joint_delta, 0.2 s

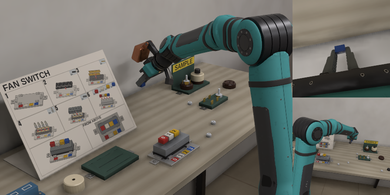R joints 35 12 100 38 34 -55, 787 -415 79, 69 -7 -72, 10 100 0, 23. Camera -122 951 715, 50 -77 -39, -84 -54 -3

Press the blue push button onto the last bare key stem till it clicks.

R456466544329411769478
